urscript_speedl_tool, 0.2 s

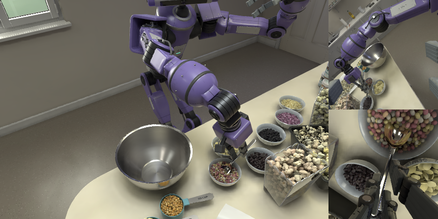R 230 635 556, 36 92 14, -59 10 80, 9. L 370 284 994, -80 38 -46, -30 41 86, 128. Camera 721, -3 62 79, 100 6 0

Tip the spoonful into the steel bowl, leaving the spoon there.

speedl(in_tool([-0.008, 0.000, 0.031, -0.20, 0.62, -0.07]), a=5) # right
rq_move(255) # right
speedl(in_tool([0.000, 0.000, 0.000, 0.00, 0.00, 0.00]), a=5) # left
rq_move(0) # left
